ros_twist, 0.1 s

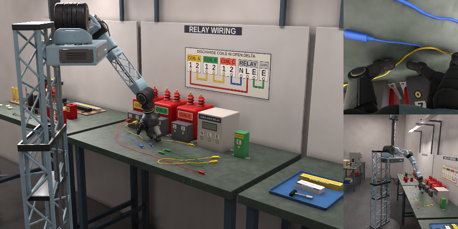R 387 513 8, 14 20 -97, -57 82 8, 25, tips 0 -25 157, 30 125 157, 0 23 160, -30 125 157. Base. Camera 459 -1898 763, 1 97 -24, 100 -1 0

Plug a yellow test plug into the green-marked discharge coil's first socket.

twist: {linear: {x: 0.000, y: -0.002, z: -0.004}, angular: {x: 0.00, y: 0.00, z: 0.00}}
gripper: {position: 0.026}
thumb: {thumb_x: 0.000, thumb_y: 0.000, thumb_z: 0.000}
index: {index_x: 0.000, index_y: 0.000, index_z: 0.000}
middle: {middle_x: 0.000, middle_y: 0.000, middle_z: 0.000}
ring: {ring_x: 0.000, ring_y: 0.000, ring_z: 0.000}
cmd_vel: {linear: {x: 0.000, y: 0.000}, angular: {z: 0.00}}
